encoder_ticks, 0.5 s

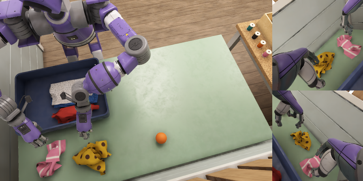R joints 130 61 -105 110 74 -51 35, 548 -203 173, 0 1 -100, 93 37 0, 42, tips 15 18 124, 21 75 125, 4 75 125, -12 76 122. L joints 128 25 -105 103 61 -65 75, 559 -1 161, 0 1 -100, -98 22 0, 59, tips 15 -12 124, 24 -86 125, 6 -86 125, -10 -40 66. Torso joints 406. Base. Camera 771 187 1040, -36 9 -93, 24 97 1
3526,2741,855,3303,2885,1463,2449,42,15,18,124,21,75,125,4,75,125,-12,76,122,3508,2337,857,3216,2738,1314,2897,59,15,-12,124,24,-86,125,6,-86,125,-10,-40,66,406,0,0,2048

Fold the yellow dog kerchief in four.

3525,2741,854,3303,2884,1464,2449,43,15,18,124,21,76,125,4,75,125,-13,76,121,3477,2347,846,3135,2806,1477,2642,29,15,-25,123,24,-71,124,6,-72,124,-10,-41,66,407,0,0,2048
